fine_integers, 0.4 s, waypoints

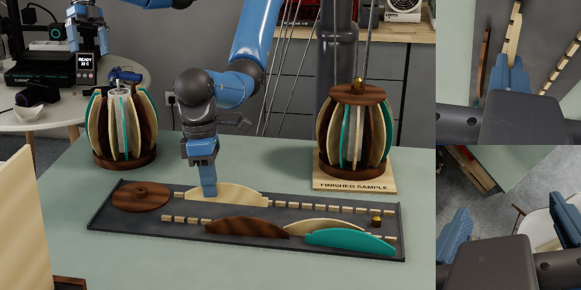R 599 199 1072, -17 50 -85, 61 73 31, 94. L 216 779 948, -12 9 -99, -8 -99 -8, 5. Base. Camera 117 1900 1593, 6 -90 -43, -100 -6 -2
59870,19890,107170,-8431,-26036,-6329,9400,21584,77934,94757,-30476,1217,1947,483,0,0,0

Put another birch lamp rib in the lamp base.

59891,19916,107150,-8433,-26035,-6329,9400,25692,69873,96721,-27954,-2923,-1215,20,3,-10,3
